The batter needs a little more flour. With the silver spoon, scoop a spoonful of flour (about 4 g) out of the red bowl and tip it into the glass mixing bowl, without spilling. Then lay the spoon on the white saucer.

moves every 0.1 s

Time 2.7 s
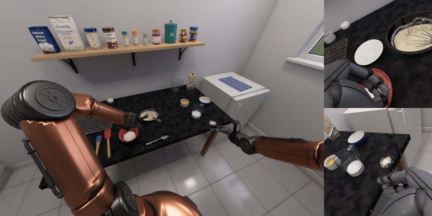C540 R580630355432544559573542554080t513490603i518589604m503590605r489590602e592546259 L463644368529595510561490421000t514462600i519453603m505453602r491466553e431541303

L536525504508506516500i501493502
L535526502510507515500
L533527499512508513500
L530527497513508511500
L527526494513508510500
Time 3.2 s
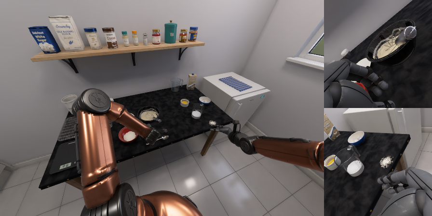C540 R580630355432544559573542554080t513490603i518589604m503590605r489590602e592546259 L481659369507596527548521415017t512475605i520446605m505445605r491466556e440562327

L522523493512507509500
L516518494510506506500
L509511496507504504500
hold
R500499499
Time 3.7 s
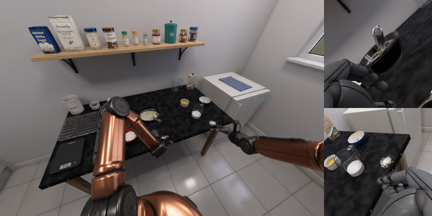C540 R580630355432544559573542554080t513490603i518589604m503590605r489590602e592546259 L489667367500591541537538415017t512475605i520446605m505445605r491466556e450577337

hold
hold
L500500499
L500501500
L498508503
L496516507
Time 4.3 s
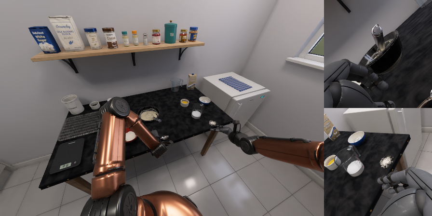C540 R580630354432544559573542554080t513490603i518589604m503590605r489590602e592546259 L488668368500591541537538415017t512475605i520446605m505445605r491466556e450578337

L494523510500499500500
L494527510
L495528509500499500500e498527505
L496527508
L497522505
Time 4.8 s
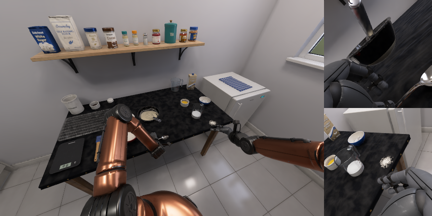C540 R580630354432544559573542554080t513490603i518589604m503590605r489590602e592546258 L486682373500591542539539416013t513471604i520446605m505445605r491466556e450589340

L498519501t500505501
L500517499t499512502
L500513500t499512502
L500511499t499516503
L501510498t499520504
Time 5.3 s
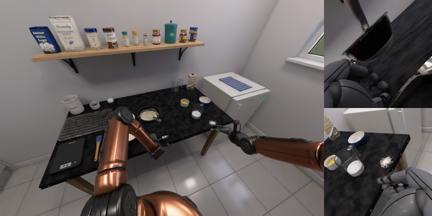C540 R580630355432544559573541554080t513490603i518589604m503590605r489590602e592546259 L485686374500591542539539416005t513464601i520446605m505445605r491466556e450593341

Lt499523505
Lt499526505
L501508498499500500500t499528505
L501502498t499531505
L501496499t499516505i500504500m500504500
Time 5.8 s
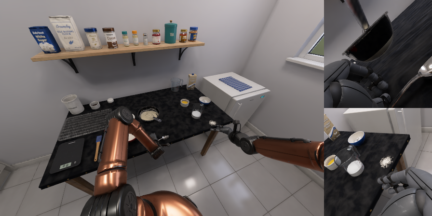C540 R580630354432544559573541554080t513490603i518589604m503590605r489590602e592546259 L485686374500591542539538416008t514467602i520446605m505445605r491466556e450593340

L501497500t499506503
L500500502t499499501i500505500m500505500
L499501504t500497500i500505500m500505500
L498501505t500496500i500505500m500505500
Lt500496500i500505500m500505500
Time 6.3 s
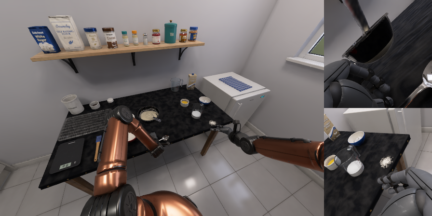C540 R580630354432544559573542554080t513490603i518589604m503590605r489590602e592546258 L485685375500591541539538416004t513469604i520452605m505452605r491466556e450591340

L499499500i500505500m500505500
L500498500t500496500i500505500m500505500
L500496500t500496500
L500495500t500496499i499503499m500502499
L500495500t501488495i498507497m499506497r500500498
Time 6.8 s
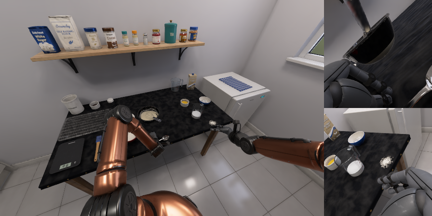C540 R580630354432544559573542554080t513490603i518589604m503590605r489590602e592546258 L484684375500591541539538416000t513465605i520458606m505457605r491466556e450590340

L500493500t501487495m499507497
L500491500t500496499i499502499m500502499r500500497
L500488499
L500487499r500500498
L500492500m500502499r500500498
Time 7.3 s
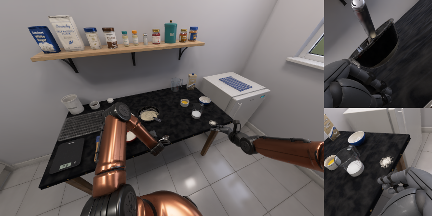C540 R580630354432544559573542554080t513490603i518589604m503590605r489590602e592546258 L484678375500591541539538416000t512464604i520458605m505458605r491466552e449585339

Lr500499498
hold
hold
L493500493499498503500t501498499i500501500m500501499r500500501
L486500485498497506500t500503500i500496501m500496500r500501502e497499500
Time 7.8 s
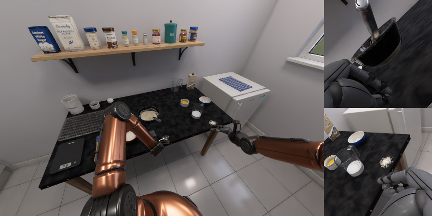C540 R580630354432544559573542554080t513490603i518589604m503590605r489590602e592546258 L482678373496592540539538416000t513464604i520457606m505458605r491465551e449584339

L480500479496496508500t500509500i501490500m500490500r500501504e496500499
L477502476496495509500t500511500i501489500m500488500r500501504
L483508482497496507500i500491499
L492513491498498504500
L496513497
